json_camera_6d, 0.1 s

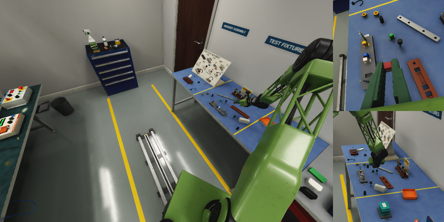R 648 -86 1082, -33 -5 94, 89 -35 29, 14. Base. Camera 892, 0 -65 -76
{"arm": {"position": [0.648, -0.086, 1.082], "rotation": [-0.311, -0.937, -0.161, 0.891, -0.346, 0.293], "gripper": 0.014}, "base": [0.000, 0.000, 0.000]}

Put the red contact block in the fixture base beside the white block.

{"arm": {"position": [0.625, -0.106, 1.049], "rotation": [-0.313, -0.936, -0.163, 0.889, -0.349, 0.297], "gripper": 0.000}, "base": [0.000, 0.000, 0.000]}
